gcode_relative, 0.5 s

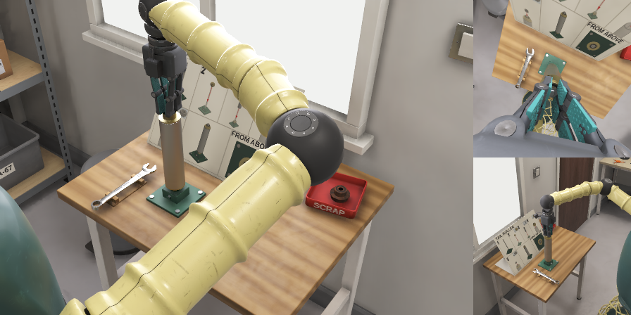R 584 326 285, 0 -1 -100, 44 -90 1, 12. Camera 115 -625 962, 45 65 -62, 83 -56 1

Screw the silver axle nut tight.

G91 G1 X0.0 Y0.0 Z0.0 A0.1 B-0.8 C-53.8 S0.3
